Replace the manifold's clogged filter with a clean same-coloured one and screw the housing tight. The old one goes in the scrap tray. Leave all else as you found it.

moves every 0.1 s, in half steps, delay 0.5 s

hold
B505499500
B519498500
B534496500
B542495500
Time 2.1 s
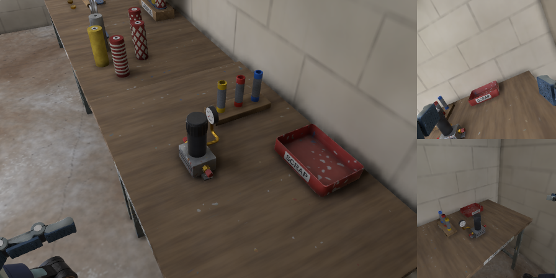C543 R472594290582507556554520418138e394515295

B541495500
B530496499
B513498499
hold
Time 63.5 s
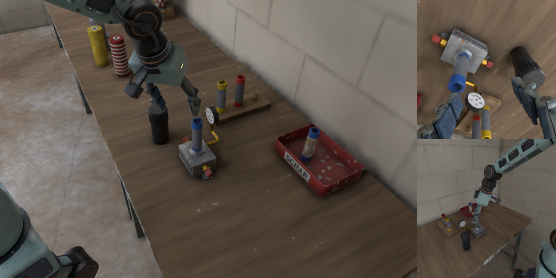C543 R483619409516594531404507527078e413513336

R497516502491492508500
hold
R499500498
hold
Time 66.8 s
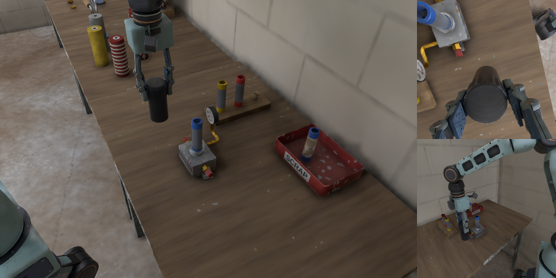C543 R469619427500600500413500450053e435521351

R551480455500418500500
R556494451500418500500
R557500449499418498500
R558502447498418501500e531510467
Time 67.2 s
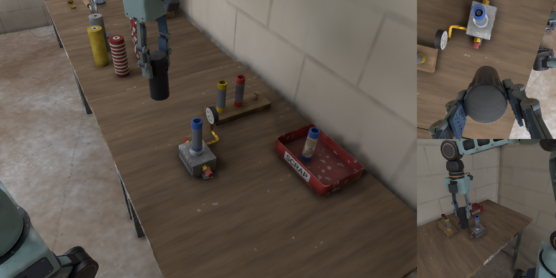C543 R472600424500600500453500412053e433520346

R554502451498424501500
R546502461500438500500
R531500474500456500500
R515500487499478498500
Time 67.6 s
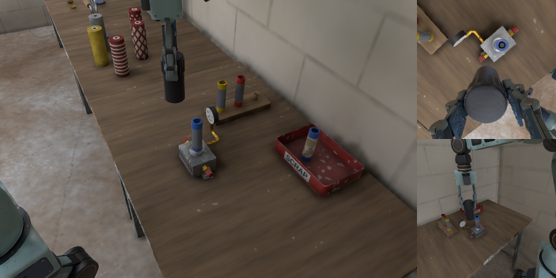C543 R484597414500600500514500401053e436520340

R505500497
hold
R500498500500500500500
hold
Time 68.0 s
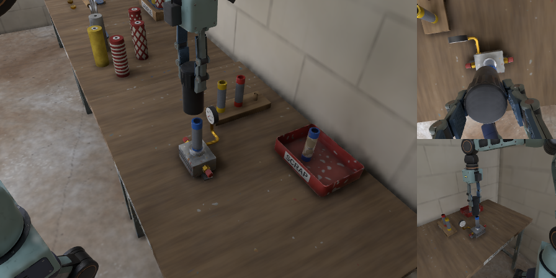C543 R495597404500600500561501421053e442522334

R499502498
R497520499
R499544498
R502568499
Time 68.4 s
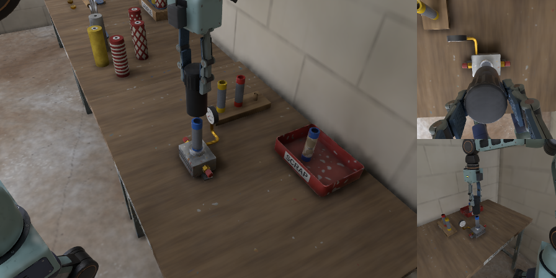C543 R496597403500600500566500425053e443522333

R502582499
R500586500
R498580501
R498558501
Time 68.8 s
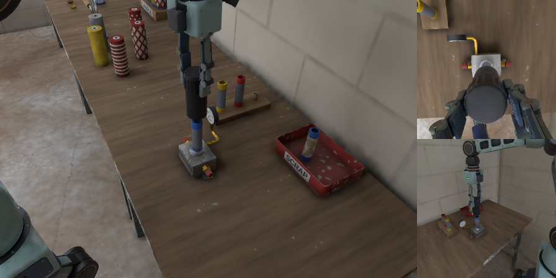C543 R496601403500600500566500425053e443522333

R500536500
R499522498
R499518498
R500516500
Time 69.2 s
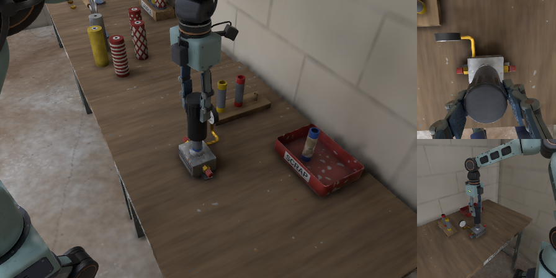C543 R496619403500600500566500425053e447525333

R500514500500504500500
R500508500500522500500
R499504503500546500500
R499504503500574500500
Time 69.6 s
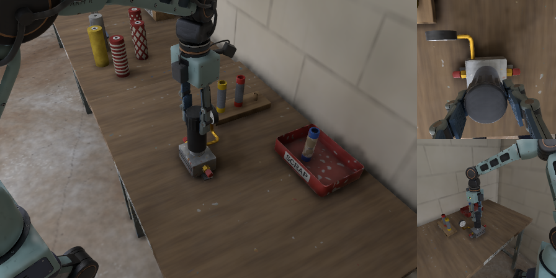C543 R496627403500600500566500425053e450527333

R498504501502594499500
R500504500502602499500
R500504500500602500500
R500504500500604500500
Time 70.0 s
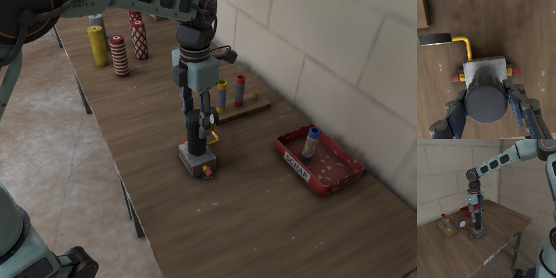C543 R496629403500600500556500417053e451527334

R500504500500606500500
R499504498500604500500
R499504498502604499500
R499504498502604499500
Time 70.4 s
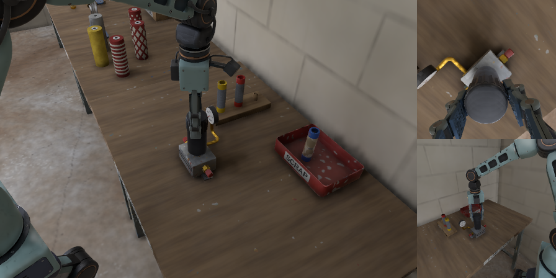C543 R496629403500600500491500400053e447525338

R498504497500606500500
R498502497500606500500
R496502498500604500500
R495502496500606500500e492498510
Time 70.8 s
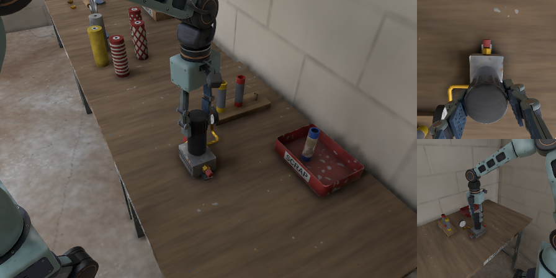C543 R496630403500600500429500430053e443524342

R495502496498604501500
R493502497498604501500
R493502497498606501500
R492502498498606501500
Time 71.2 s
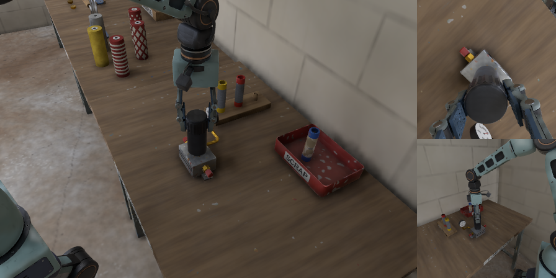C543 R497630403500600501400500510053e440523346

R492502498498604501500
R492502498501604502500
R491502501501604502500
R491502501501604502500
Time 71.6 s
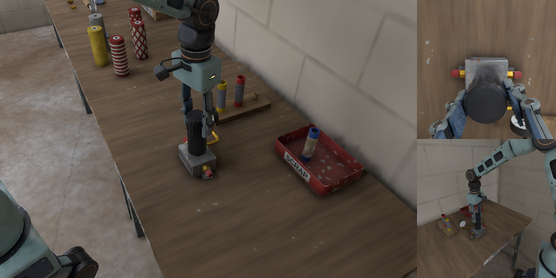C543 R497630403501600501436500577053e438522348

R491502501501604502500
R492502503501606502500
R492502503501602502500
R492502503501604502500
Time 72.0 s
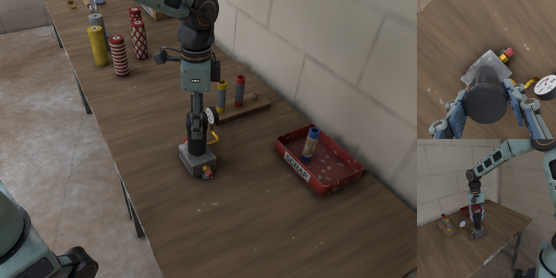C543 R497630403501600500500500600053e435522351

R492502503501606502500
R493502505500604500500
R493502505500604500500
R493502505502604499500
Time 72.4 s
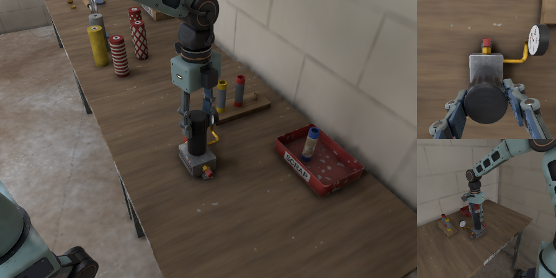C543 R497630403501600500571500570053e433522354

R493502505502598499500
R496502505500578500500
R496502505500550500500e499502503
R496504505500540500500
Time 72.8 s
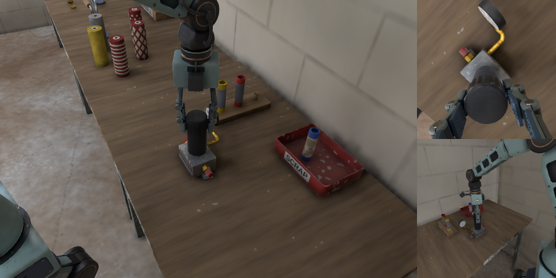C543 R497630402500600499599500489053e431522357

R495504503501538502500e483506531
R495506503499538503500e463514562
R495504503498530501500e463516562
R496504505500516500500
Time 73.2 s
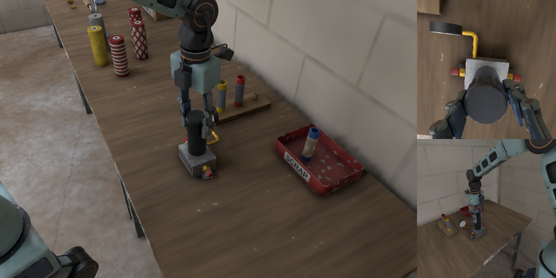C543 R497630403500600500576500436053e429522360

hold
hold
R500500500
hold
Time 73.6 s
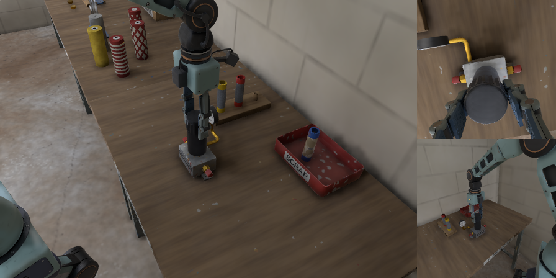C543 R497630403500600500552500415053e425523366

hold
hold
R500498500
hold
hold
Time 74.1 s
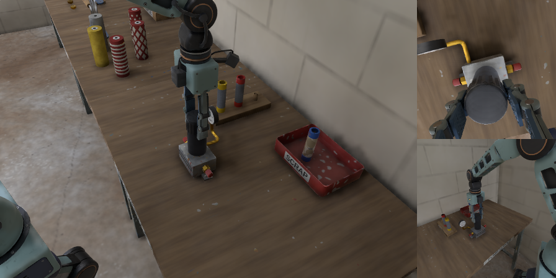C543 R497630403500600500549500413053e423524369

hold
R500500500500500500510
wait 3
R500500500500492500500
R498502501500454500500
R497502502500412500500
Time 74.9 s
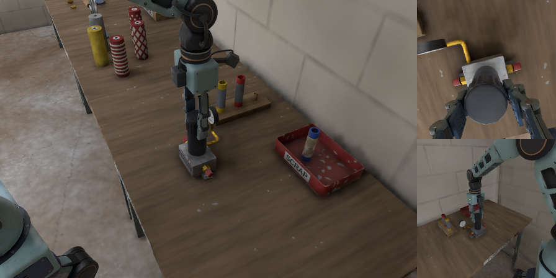C543 R497630403500600500549500413055e423524369

R497500502500396500500
R499498503500390500500
R501496502500390500500
R500496500500390500500
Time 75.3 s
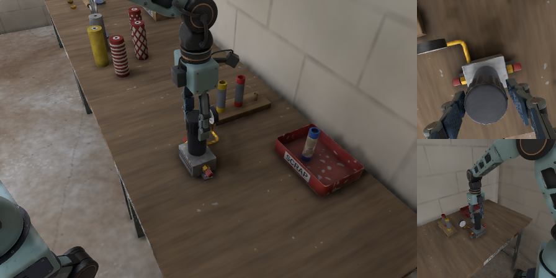C543 R497630403500600500549500413063e423524369

R500498500500392500500
R500500500500390500500
R502500499501392502500
R502500499501392502500
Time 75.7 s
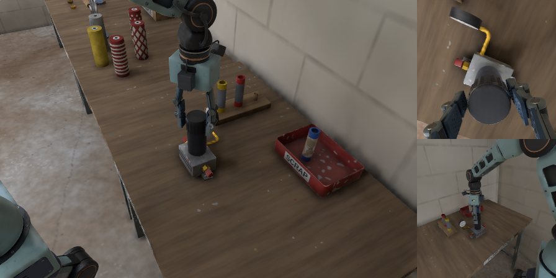C543 R496630403500600500595500470063e425523366

R500500500500392500500
R498500501500392500500
R499500498500392500500
R502500499500392500500
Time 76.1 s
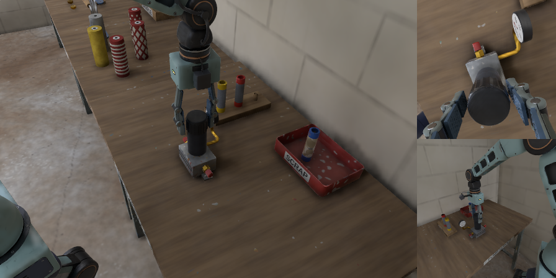C543 R496630403501600500586500550063e427522362

R500500500500392500500
R500500500500392500500
R500500500500390500500
R500500500500392500500
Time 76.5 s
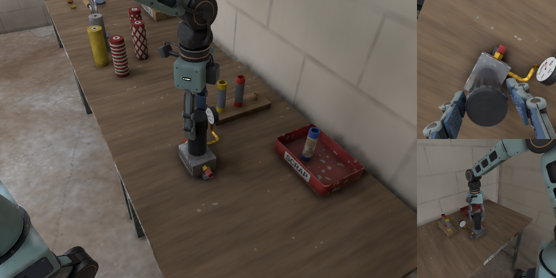C543 R496630403500600500521500598063e430522359

R500500500500392500500
R500500500498392501500
R502500499498392501500
R500500500500392500500
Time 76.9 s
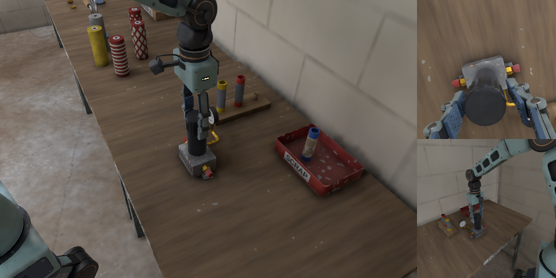C543 R496630403501600500442500582063e432521356

R500500500500392500500
R500500500500390500500
R500500500500392500500
R500500500498392501500
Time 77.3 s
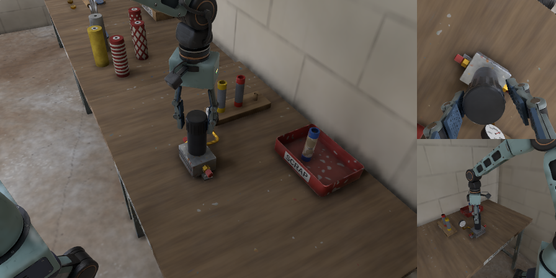C543 R496630403500600500401500513063e434521353

R500500500498390501500
R500500500500392500500
R499500498501392502500
R500500500500396500500
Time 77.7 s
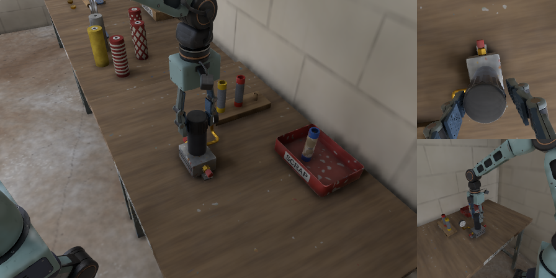C543 R496630403501600500417500444063e436522350

R501502502500420500500
R500500500500446500500
R502500499500456500500
R500502500498458501500e526510475
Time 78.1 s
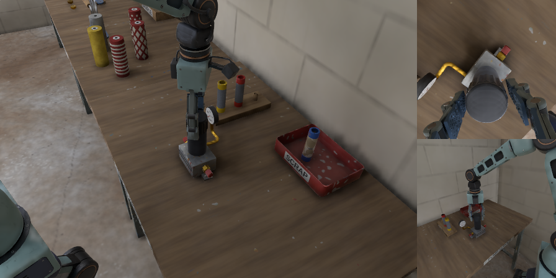C543 R496630403500600500496500400063e439522347

R500502500498460501500e551520450
R503500498500476500500e538518457
R502498499
hold
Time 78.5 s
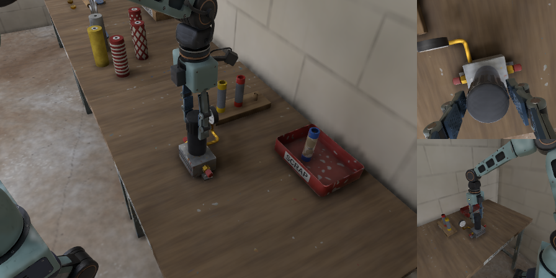C543 R496630403500600500555500416063e441523344

R498500501500500500473
R500500500
hold
hold
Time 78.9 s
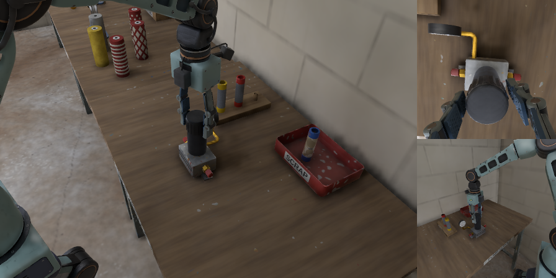C543 R497630403500600500576500434063e448526337

R498500501501504502500
R498500501501542502500
R498500501502584499500
R498500501502604499500
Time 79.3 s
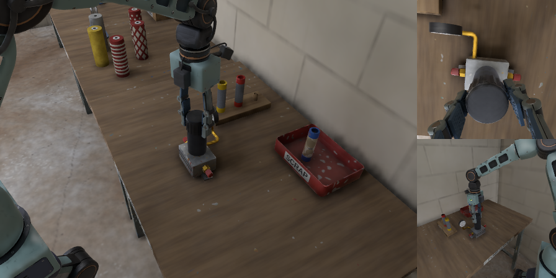C543 R496630403500600500576499435053e448526337

R498500501500608500500
R498500501500608500500
R498500501500610500500
R498500501500608500500
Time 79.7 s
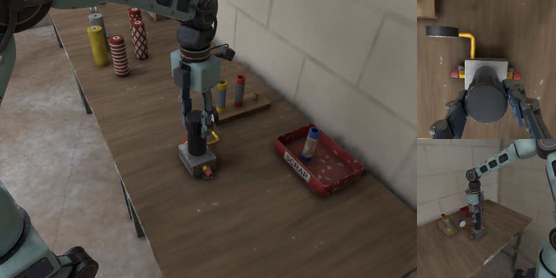C543 R496630403500600500566500425053e447526338

R498500501500608500500
R497500499500608500500
R497500499502610499500
R497500499502610499500
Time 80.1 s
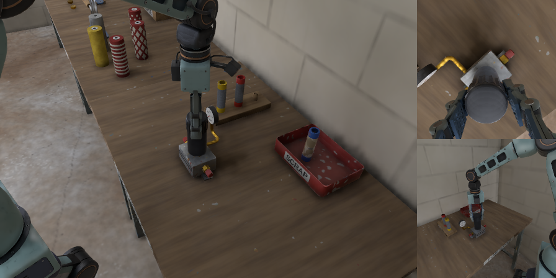C543 R496630403500600500492500400053e443524342

R496498498500608500500
R496498498500608500500
R496498498500610500500
R494498499500610500500
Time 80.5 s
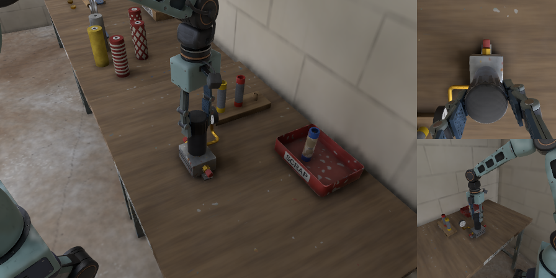C543 R496630403500600500421500438053e440523346

R494498499500608500500
R494498499500610500500
R493498500498608501500
R493498500498606501500
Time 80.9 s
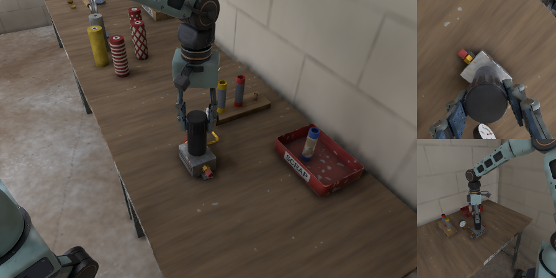C543 R497630403500600500401500516053e437522349

R493498500498608501500
R493498500498608501500
R491498501498610501500
R492498503500608500500
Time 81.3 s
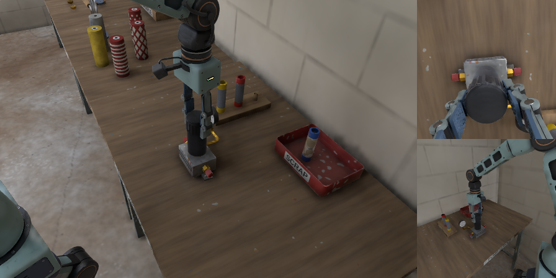C543 R497630403501600501447500585053e435522352

R492498503501608502500
R492498503501610502500
R493498505501608502500
R493498505501606502500
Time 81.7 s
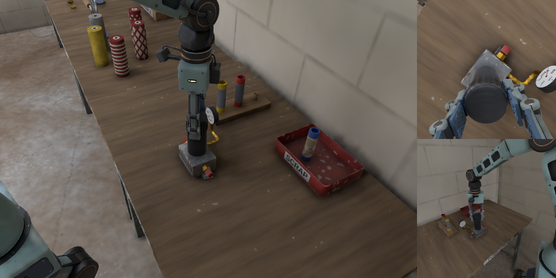C543 R497630403501600500515500599053e433522355

R493500505501606502500e493500507
R493500505500608500500e494500509
R495500503500604500500
R495500503500582500500
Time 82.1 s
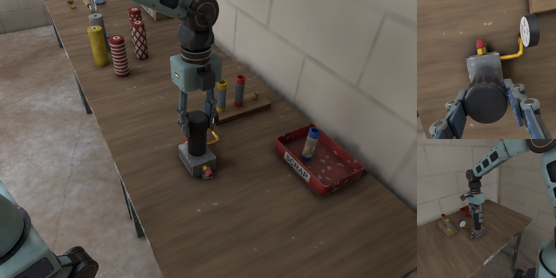C543 R497630403501600500589500546053e430522358

R495498503500554500500
R495498503500542500500
R495500503500540500500e489504515
R495502503501538502500e474510543
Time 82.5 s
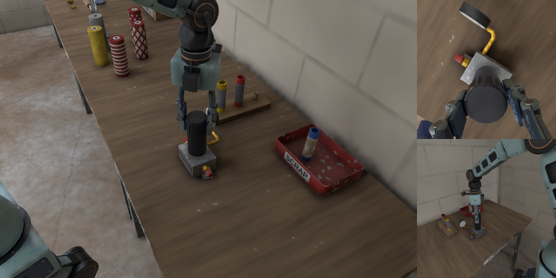C543 R497630403500600500594500466053e429522360

R495500503501530502500e469514550
R495500503500514500500
hold
hold
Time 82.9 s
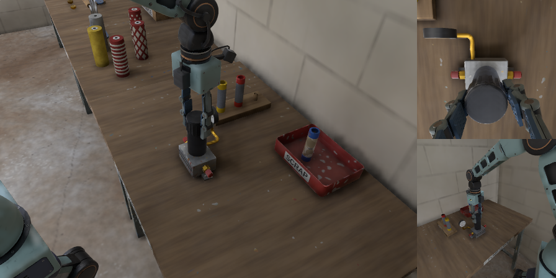C543 R497630403500600500569500428053e427522362

R498500501500500500500
hold
hold
hold
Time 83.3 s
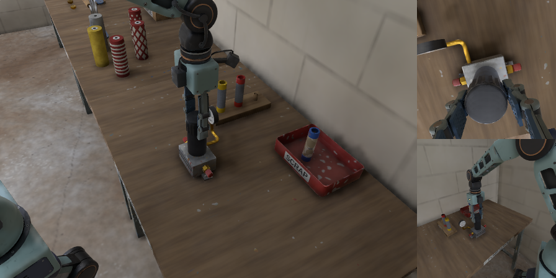C543 R497630403501600500548500413053e422524370

R500500500500500500500
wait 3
R500500500500500500510
hold
hold
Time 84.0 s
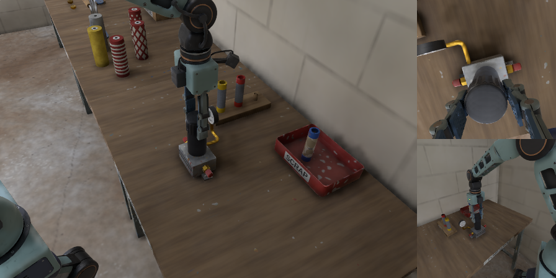C543 R497630403501600500548500412053e422524370

hold
R500500500500498500500
R498500501498468501500
R497500502498424501500
R498500501500398500500
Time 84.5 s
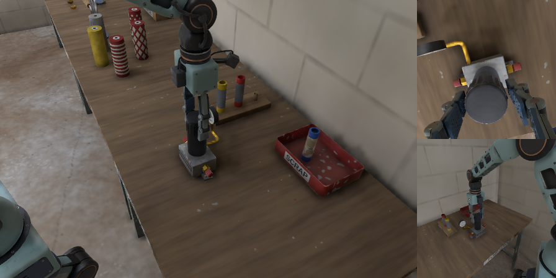C543 R497630403501600501547500412062e422524370

R498498501500392500500
R498498501500392500500
R500500500501392502500
R502500499501392502500
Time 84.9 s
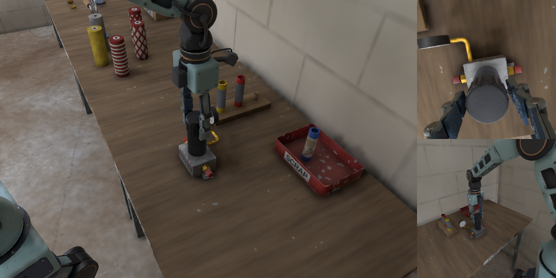C543 R496630403500600500556500417063e423524369

R501500502502392499500
R500500500502390499500
R499500498500390500500
R500500500500390500500
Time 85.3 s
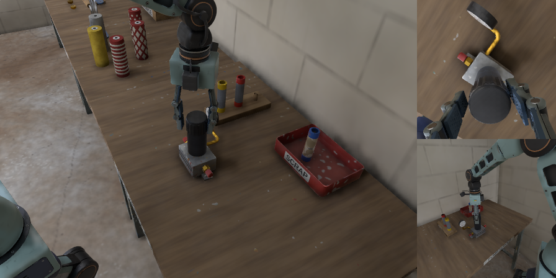C543 R496630403500600500598500482063e425523365

R500500500500392500500
R500500500500390500500
R500500500500390500500
R500498500500392500500
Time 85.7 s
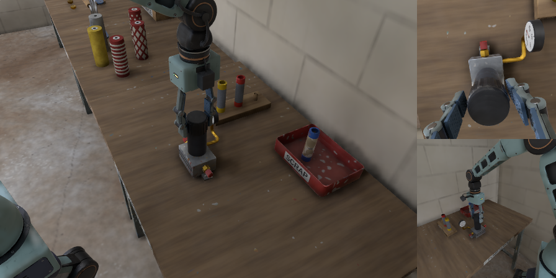C543 R496630403500600500573500568063e428522361

R500498500500392500500
R500500500500392500500
R500500500498392501500
R502500499498390501500
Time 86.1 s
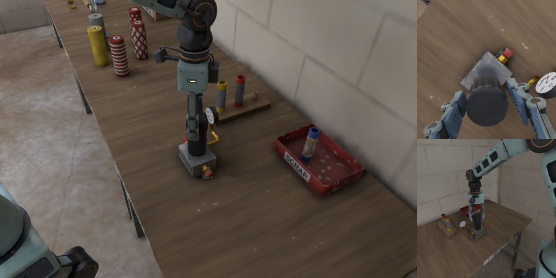C543 R496630403500600500498500600063e430522358

R502500499500390500500
R500500500500392500500
R498500501500392500500
R500502500500392500500
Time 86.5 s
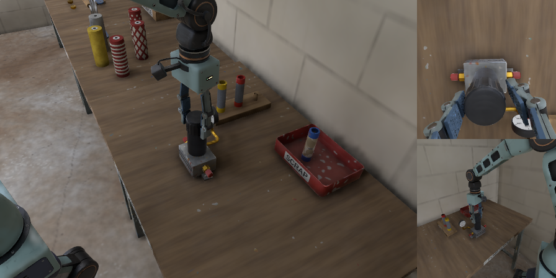C543 R496630403500600500426500567063e432521355

R502500499500390500500
R502500499500390500500
R500500500500392500500
R500500500498392501500
